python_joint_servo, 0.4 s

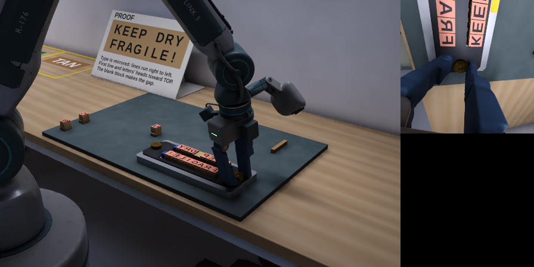R joints 30 20 123 9 26 63, 458 -225 48, 20 -3 -98, 96 -18 21, 29. Torso joints 125. Base. Camera -260 -699 523, 70 58 -41, 64 -77 1
arm.servo_j([0.521, 0.351, 2.148, 0.164, 0.452, 1.096])
arm.gripper.move(0.029)
torso.move(0.125)
base.move(0.000, 0.000, 0.000)

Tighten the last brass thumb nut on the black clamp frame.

arm.servo_j([0.521, 0.330, 2.147, 0.161, 0.473, 1.105])
arm.gripper.move(0.031)
